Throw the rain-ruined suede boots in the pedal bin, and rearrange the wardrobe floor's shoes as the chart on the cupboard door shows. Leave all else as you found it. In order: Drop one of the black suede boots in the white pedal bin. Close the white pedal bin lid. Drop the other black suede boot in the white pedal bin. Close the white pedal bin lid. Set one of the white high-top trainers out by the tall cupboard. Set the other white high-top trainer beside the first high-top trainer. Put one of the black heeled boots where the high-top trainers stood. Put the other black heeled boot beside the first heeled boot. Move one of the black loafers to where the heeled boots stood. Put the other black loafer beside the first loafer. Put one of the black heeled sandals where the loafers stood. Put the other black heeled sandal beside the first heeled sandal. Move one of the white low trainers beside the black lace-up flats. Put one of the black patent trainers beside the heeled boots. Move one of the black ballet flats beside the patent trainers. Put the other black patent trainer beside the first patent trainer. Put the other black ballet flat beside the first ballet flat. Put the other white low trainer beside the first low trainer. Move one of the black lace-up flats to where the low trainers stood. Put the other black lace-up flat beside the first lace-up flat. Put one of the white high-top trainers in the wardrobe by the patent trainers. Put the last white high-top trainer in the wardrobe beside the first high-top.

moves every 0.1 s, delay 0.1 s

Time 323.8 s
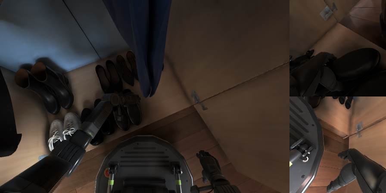C577 R573675200513593466498534594096t515488623i521604625m504606625r487606622l472602604e572569135 L479708286493600498406493467067t515495624i521412625m504416626r487417621l473412610e433617222 E500546

Lt503454490i499523498m500509498r500505500
Lt503457490m500511498l500501500
Lt502458489i500525497m501514498r501506499l500503501
Li500525496r501507499
Lt502462489r501507499
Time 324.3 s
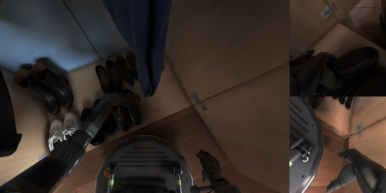C577 R573675200513593466498534594096t515488623i521604625m504606625r487606622l472602604e572569135 L479708286493600498406493467055t516486624i521416626m504417625r487418621l473413610e433617222 E500546

Lm500513497
L500498500
L500493500
L501487501
L501481501
L500476500500501500500
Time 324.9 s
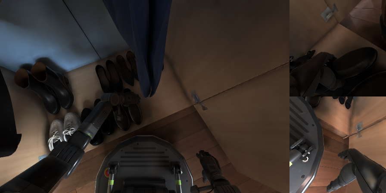C577 R573675200513593466498534594096t515488623i521604625m504606625r487606622l472602604e572569135 L479705286493600498406493467053t516486624i521417625m504418625r488419621l473414610e432617221 E500546

L500473500
L500473500
L500475500t500463490r500506500l500499500
L499479500
L500487500
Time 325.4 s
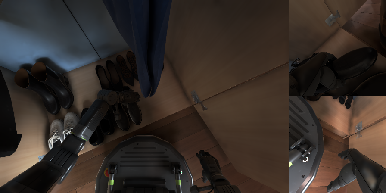C577 R573675200513593466498534594096t515488623i521604625m504606625r487606622l472602604e572569135 L479692286493600498406493467053t516486624i521417625m504418625r488420621l473413610e427617217 E500546

Lr500507499l500499500
L500498500
hold
hold
hold
B501498496
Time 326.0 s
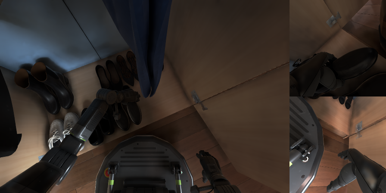C577 R573675200513593466498534594096t515488623i521604625m504606625r487606622l472602604e572569135 L479690286493600498406493467053t515486624i521417625m504418625r487420621l473413610e426617217 E500546

B505493484
B510485467
B515477451
B517472440
B519469433
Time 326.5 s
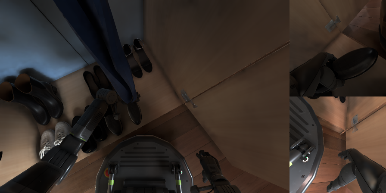C577 R573675200513593466499534594096t515488623i521604625m504606625r487606622l472602604e572569135 L480690286494600498406493467053t515486624i521417625m504418625r487420621l473413610e424617214 E500546

B519468433
B519470436
B516474444
B512481458
B507489474
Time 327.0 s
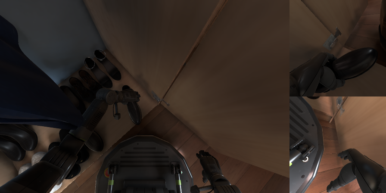C577 R573675199513593466498534594096t515488623i521604625m504606625r487606622l472602604e571569135 L479690286493600497406493467053t515486624i521417625m504418625r487420621l473413610e424617214 E500546

B503496490
hold
hold
hold
hold
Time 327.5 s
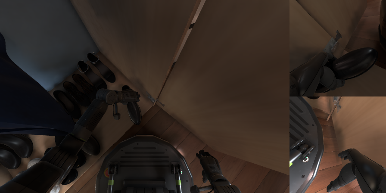C577 R573675200513593466499534594096t515488623i521604625m504606625r487606622l472602604e572569135 L479690286493600498406493467053t515486624i521417625m504418625r487420621l473413610e427617217 E500546

L498500505500496500500
L496502510500493500500
L494504515500489500500
L493504518500487500500
L491505521500485501500
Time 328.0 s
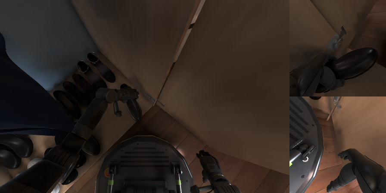C577 R573675200513593466498534594096t515488623i521604625m504606625r487606622l472602604e572569135 L477692291494600496410493456053t515486624i521417625m504418625r487420621l473413610e428617218 E500546

L491506523501484501500e506500510
L492508523501485500500e502498514
L493510521501488499500t500462489m501511498l500499500e500497518
L495514517500491499500e501496518
L497516512500494500500e504497517
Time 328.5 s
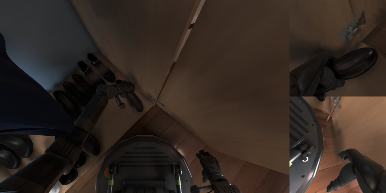C577 R573675200513593466498534594096t515488623i521604625m504606625r487606622l472602604e572569135 L473698303495600495424493435053t515486624i521417625m504418625r487420621l473413610e431617224 E500546

L499517508501497500500
L500516504501499500500
L500513501
L499509501t501471494i500517498m500509499r501505500
L500505500t500490499i500506500m500503500r500502500
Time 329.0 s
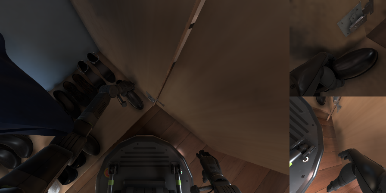C577 R573675200513593466498534594096t515488623i521604625m504606625r487606622l472602604e572569135 L473707305495600495427493432053t514486624i521417625m504418625r487419621l473412610e434615232 E500546

Lt500501500i500499500m500499500r500499500
Lt500501500i500499500l500499500
Lt500501500i500498500m500498500r500498500l500498499
Li500498500m500498500r500498500l500497499
L499499499t500504500i500495500m500495500r500495500l500494498
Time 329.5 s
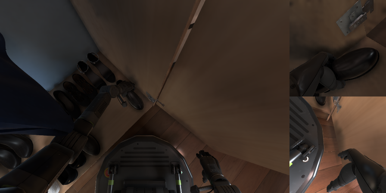C577 R573675200513593466498534594096t515488623i521604625m504606625r487606622l472602604e572569135 L473708306495600495427493432061t515490624i521414625m504415625r487417622l473412610e435615233 E500546

Lt500505500i500495500m500494500r500494500
L500498500m500496500r500496500
L500492500t500501500i500501500m500500499r501500500l499500500
L500484500t500498500i500503500m500503500r500502500l500502501
L500475500i500504500m500504500r500502500l500503501
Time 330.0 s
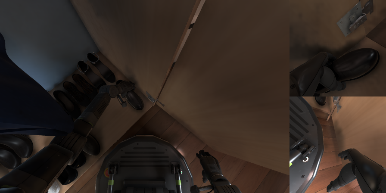C577 R573675200513593466498534594096t515488623i521604625m504606625r487606622l472602604e572569135 L473706305495600495427493432069t515495624i521410625m504411625r488412622l472407608e434615232 E500546

L500468500i500503500l500503501
L500463500l500503501
L500462499i500501500
L500465499
L499472500
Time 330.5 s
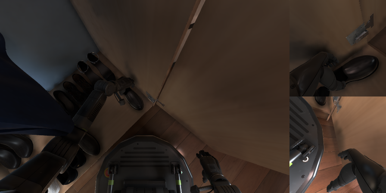C577 R573675200513593466498534594096t515488623i521604625m504606625r487606622l472602604e572569135 L473689305495600496427493432064t515493624i521414625m504414625r487413622l472411609e428616225 E500546

L500483500
hold
hold
hold
L499499500
L497501496
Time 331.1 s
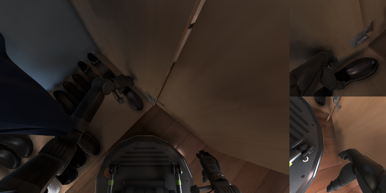C577 R573675200513593466498534594096t515488623i521604625m504606625r487606622l472602604e572569135 L473683305495600495427493432064t515493624i521414625m504414625r487413622l472411609e426616224 E500546

L492504489499499499500e497501489
L486507480497499497500e495502481
L479510472496499496500e492501474
L472512464496499496500e489500467
L468511458497499496500e487498461
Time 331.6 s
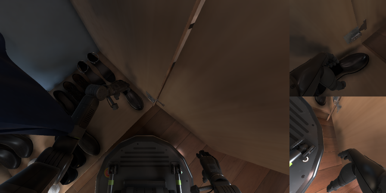C577 R573675200513593466498534594096t515488623i521604625m504606625r487606622l472602604e572569135 L466687296499600491428493431064t515493624i521414625m504414625r487413622l472411609e423616217 E500546

L462511452497498497500e484495456
L457508450498498497500e483491453
L452504447498499498500e482486452
L450499446499499499500e482482451
L449494447500499500500e482478452
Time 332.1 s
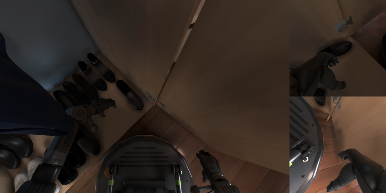C577 R573675200513593466499534594096t515488623i521604625m504606625r487606622l472602604e572570135 L444691269505599487429494430064t515493624i521414625m504414625r487413622l472411609e415612193 E500546

L450489449501500501500e482474455
L451485452502502503500e482471458
L454482457503503504500e484470463
L459480464503503504500e485470469
L464478470502503503500e486471475
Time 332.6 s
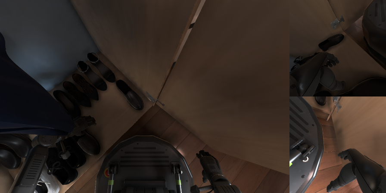C577 R573674200513593467499534594096t515488623i521604625m504606625r487606622l472602604e572569135 L418684244501600491428494431064t515493624i521414625m504414625r487413622l472411609e406598170 E500546

L471480475502503503500
L477482481502503503500
L483486486501503503500
L489490492501503502500
L495495496
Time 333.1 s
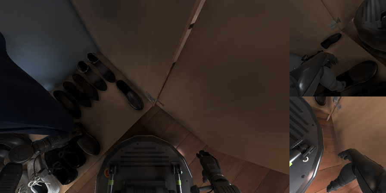C577 R573675200513593467499534594096t515488623i521604625m504606625r487606622l472602604e572570135 L405675234495600495425493435064t515493624i521414625m504414625r487413622l472411609e401586159 E500546

L498498499
hold
hold
hold
L501508500t500505500i500495500m500494500r500495500l500495498
L500516500t500510500i500490500m500490500r500490500l500492497
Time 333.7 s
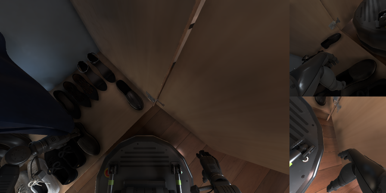C577 R573675200513593467499534594096t515488623i521604625m504606625r487606622l472602604e572570135 L404674233495600496424493435064t515493624i521414625m504414625r487413622l472411609e400584158 E500546

L500519501
L500517501
L500517500500499500500i500499500
L499517500
L499518500
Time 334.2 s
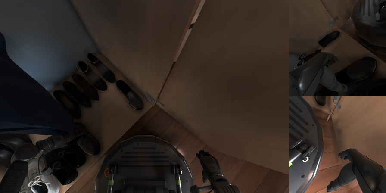C577 R573675200513593467499534594096t515488623i521604625m504606625r487606622l472602604e572570135 L404684233495600496424493435084t515503624i521404626m504404625r487403622l472403606e402589162 E500546

L500517501
L500511500
L500503500499500501500
hold
hold
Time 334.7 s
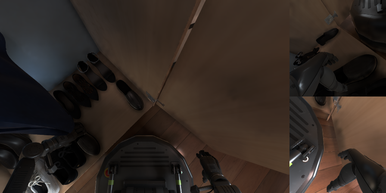C577 R573675200513593467499534594096t515488623i521604625m504606625r487606622l472602604e572570135 L403691233495600495425493435084t515503624i521404626m504404625r487403622l472403606e404593165 E500546

L499506499
L498514498501499500500
L498521498
L498523499
L499524500
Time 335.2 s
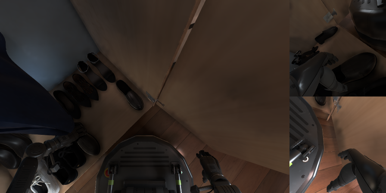C577 R573675200513593467499534594096t515488623i521604625m504606625r487606622l472602604e572570135 L403696233495600496425493434084t515503624i521404626m504404625r487403622l472403606e406596167 E500546

L500523500
L500518500
L500514500
L500508500
hold
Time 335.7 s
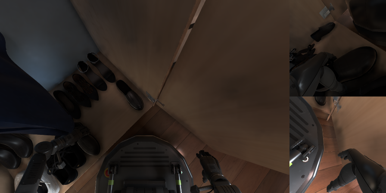C577 R573675200513593467499534594096t515488623i521604625m504606625r487606622l472602604e572570135 L402707232495600496425493434084t515503624i521404626m504404625r487403622l472403606e409602174 E500546

hold
Lt500497500i500502500m500503500r500503500l500502501
Lt500495500i500504500m500505500r500505500l500504502
Li500504500m500505500
Lt500496500i500504500m500505500r500505500l500504502
Lt500496500i500504500m500505500r500505500l500504501
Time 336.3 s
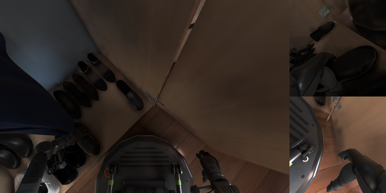C577 R573675200513593467499534594096t515488623i521604625m504606625r487606622l472602604e572570135 L402708233495600496425493434076t515499624i521407626m504408625r487408622l472407608e409603175 E500546

Lt500496500i500504500m500505500r500505500l501500500
Lt500496500i500504500m500505500r500505500l500498499
Lt500501500i500504500m500505500r500505500
Li500504500m500501500r500505500
Li500505500m500499500r501500500
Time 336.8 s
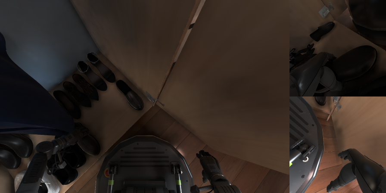C577 R573675200513593467499534594096t515488623i521604625m504606625r487606622l472602604e572570135 L402708233494600496425493434066t515495624i521413625m504415625r487415622l473410609e409603175 E500546

Li500505500r500499500
Lt500491500i500503500m500503500r500501500l499499500
Lt501474498i500510499m500508499r500503500l499500500
Lt503459493i499518498m500512498r500505500l500501500
Lt503457492i499521497m500511498r500506499
Lt503457490i500524496m500514497l500502501
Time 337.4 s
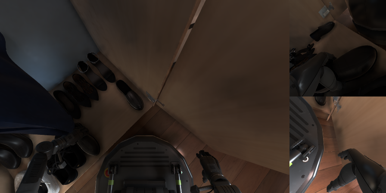C577 R573675200513593467499534594096t515488623i521604625m504606625r487606622l472602604e572570135 L402708232494600496425493434061t515493624i521416625m504417625r488416622l472411609e409603175 E500546

Li500526495m501516497r500507499l500502501
hold
Lt502462490r501507500l500499500
L500498500
L500493499m500513497r500507499
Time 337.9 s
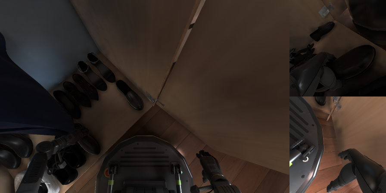C577 R573675200513593467499534594096t515488623i521604625m504606625r487606622l472602604e572570135 L402708233494600496425493434053t516487624i521419625m504419625r488419621l473413610e409603175 E500546

L499487499
L499481499500500499500
L500476500
L501473500
L501473500
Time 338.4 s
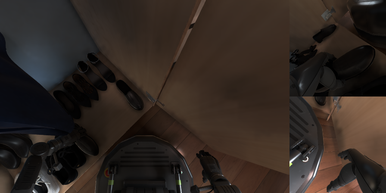C577 R573675200513593467499534594096t515488623i521604625m504606625r487606622l472602604e572570135 L402700232495600496425494434053t516488624i521419625m504420625r487421621l473412610e407599170 E500546

L500475500
L500479500
L500487500t500462490r501506500
hold
L500498500
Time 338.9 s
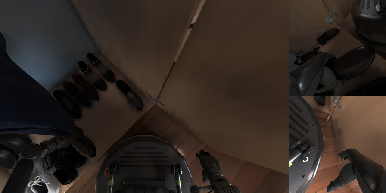C577 R573675200513593467499534594096t515488623i521604625m504606625r487606622l472602604e572570135 L402690232495600496425494434053t516488624i521419625m504420625r487420621l473412610e404593165 E500546

hold
L502498501
L509499507499500500500
L517499515499500499500
L525499523498501498500
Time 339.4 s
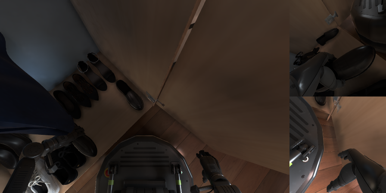C577 R573675200513593467499534594096t515488623i521604625m504606625r487606622l472602604e572570135 L405691234496600495425493434053t515488624i521419625m504420625r488420622l473412610e404593165 E500546

L532498528497501497500
L536496532
L539495536498500498500
L540492538
L539490538499500499500
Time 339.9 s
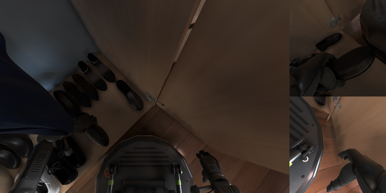C577 R573675200513593467499534594096t515488623i521604625m504606625r487606622l472602604e572570135 L423690250499600491424493435053t515488624i521419625m504420625r488420622l473412610e405600174 E500546

L538487539499499500500
L536484540500499501500e518519525
L535482539501498501500e521518524
L534481538502498502500e521516524
L530483536503498502500
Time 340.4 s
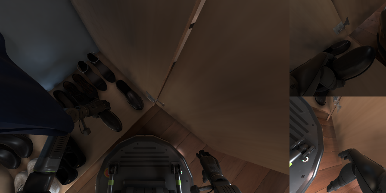C577 R573674200513593466499534594096t515488623i521604625m504606625r487606622l472602604e572569135 L442683271498600490426492433053t515488624i521419625m504420625r488420622l473412610e414610187 E500546

L527489533504497502500
L522501526
L517513521502498501500
L510527514
L505536508501499500500
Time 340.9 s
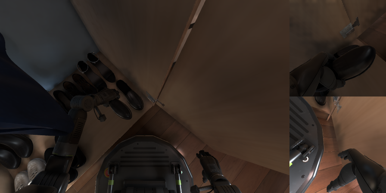C577 R573674200513593466498534594096t515488623i521604625m504606625r487606622l472602604e572569135 L454684286495600494429493430053t515488624i521419625m504420625r488420622l473412610e423616199 E500546

L502540503
L501537501
L500531500
L500524500t500462490i500523496
L500516500
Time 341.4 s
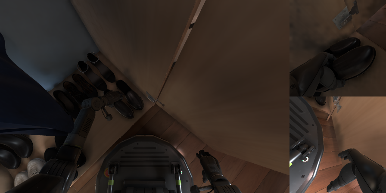C577 R573674200513593466498534594096t515488623i521604625m504606625r487606622l472602604e572569135 L455704287495600495429493430053t515488624i521419625m504420625r488420622l473412610e428618207 E500546

L500511500t499471494i499517497m501509498r500505499
L500505500t500490499i499506499m500503499r500502500l500499500
Lt501500500i500499500m500499500r500499500
L499500499500500501500t501501500i500498500m500499500l500499500
Lt501501500i500498500m500498500r500498500l500498499
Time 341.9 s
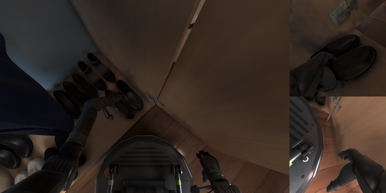C577 R573675200513593466498534594096t515488623i521604625m504606625r487606622l472602604e572569135 L455708288495600495429493430058t515491624i521418625m504418625r487419622l473412609e429618211 E500546

Lt500501500i500498500m500498500r500498500l500498499
Lt500504500i500495500m500495500r500495500l500494498
Lt500503500i500495500m500495500r500495500l500495498
L500498500t500501500i500497500m500497500r500497500l499492497
L500492500t500498500i500501500m500501500l499497499
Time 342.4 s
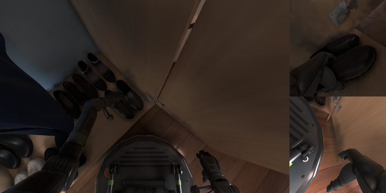C577 R573675200513593466498534594096t515488623i521604625m504606625r487606622l472602604e572569135 L454708288494600495429492430068t515495624i521412625m504413625r487413622l473408608e429618210 E500546

L500484500i500503500r500501500
L500475500l500502501
L501469500t500498500r500502500l500501500
L501463500t500493500i500504500m500501500l500505502
L500462500t500499500i500500501r500500499l500503501
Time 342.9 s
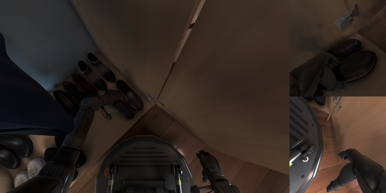C577 R573675200513593466498534594096t515488623i521604625m504606625r487606622l472602604e572569135 L455697288494600495429493430064t515493624i521414625m504414625r487414622l472407608e427617206 E500546

L499465500i500499500r500499500
L500472500
L500484500m500499500
hold
L500499499
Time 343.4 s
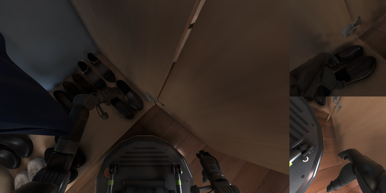C577 R573675200513593466498534594096t515488623i521604625m504606625r487606622l472602604e572569135 L455683288494600495429492430063t515492624i521414625m504414625r487413622l473412610e424616202 E500546

hold
L500499498500499500500
L498502490499497500500
L496505481498495500500
L494507472497493501500
L494508466497491501500
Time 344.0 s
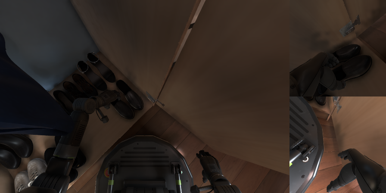C577 R573675200513593466498534594096t515488623i521604625m504606625r487606622l472602604e572569135 L453685282495600492433491426063t515492624i521414625m504414625r487413622l473412610e424616198 E500546

L492509459496489502500
L490508454495488502500e512490458
L488506450495487502500e511487456
L487505448495487503500e501482457
L487502448496487503500e500479458
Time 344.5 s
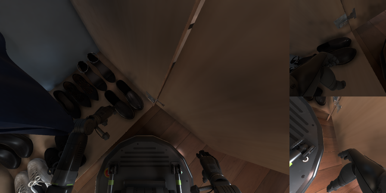C577 R573675200513593466498534594096t515488623i521604625m504606625r487606622l472602604e572569135 L448689258494598483451482415063t515492624i521414625m504414625r487413622l473412610e428611177 E500546

L486499448496487504500e500475459
L485496448496487504500e501473461
L484493449496488504500e499470463
L484490450496488504500e501468464
L484487451497489505500e501465466
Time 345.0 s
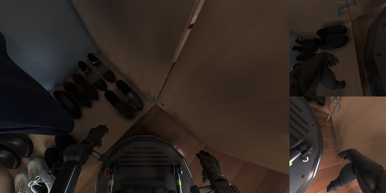C576 R573675200513593467498534594096t515488623i521604625m504606625r487606622l472602604e572570135 L441688230493596475473474407063t515492624i521414625m504414625r487413622l473412610e428598156 E500546

L483484452497489505500e500463468
L484482455497490505500e498462472
L485483461497492505500e501466477
L488485467498493504500e502469481
L490487473498494504500e500474486
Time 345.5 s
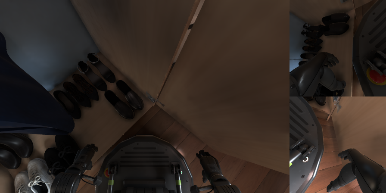C577 R573675200513593467498534594096t515488623i521604625m504606625r487606622l472602604e572570135 L432679207490594469493468406063t515492624i521414625m504414625r487414622l473412610e428578140 E500546

L491487479499495503500e502478489
L495493488
hold
L500499500
hold
hold
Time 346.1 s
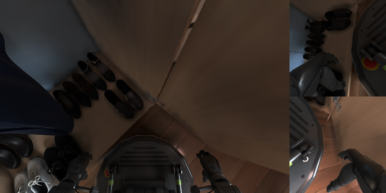C577 R573674200513593467499534594096t515488623i521604625m504606625r487606622l472602604e572569135 L429674199488594467500467406063t515492624i521414625m504414625r487414622l473412610e428568134 E500546

Ri501501499r500498500 L500500501
Rm501500500r500479500l500494503
Ri502502499m501501500r501448486l502467504
Ri502504499m502501500r503438456l506441485
Rr503459447l506447459
Rr501486461l502473454
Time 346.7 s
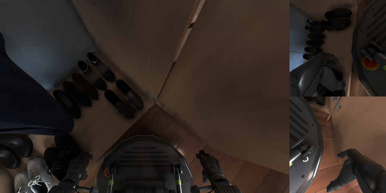C577 R573674200513593467498534594096t515488623i522602626m505606625r488554606l477566607e572569135 L429674199488594467499467406063t515492624i521414625m504414625r487414622l473412610e428568135 E500546

Rr501500484l502496471
hold
hold
Rr500500499l500500498 B500500504
B500501512
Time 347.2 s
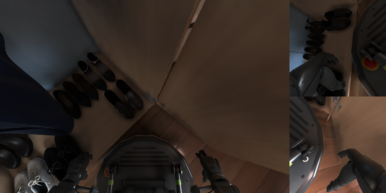C577 R573674200513593467498534594096t515488623i523606624m506606625r490540567l479539561e572569135 L429674199488594467499467406063t515492624i521414625m504414625r487414622l473412610e428568135 E500546

Rl500500499 B500501521
B499501530
B499501538
B499501545
B500502552
